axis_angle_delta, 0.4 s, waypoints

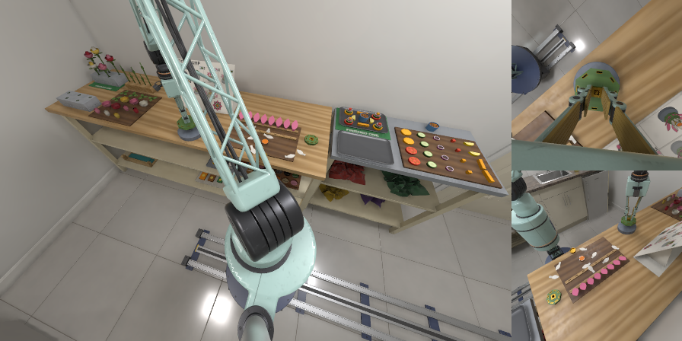R 648 -523 114, 0 0 -100, 69 -72 0, 25. Base. Camera 3 141 745, 18 -55 -81, -95 -31 0

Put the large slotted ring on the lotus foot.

position: 0.0 0.0 -2.1; rotation: 0.66 0.75 -0.02 0.1; gripper: 0.0
base: 0.0 0.0 0.0
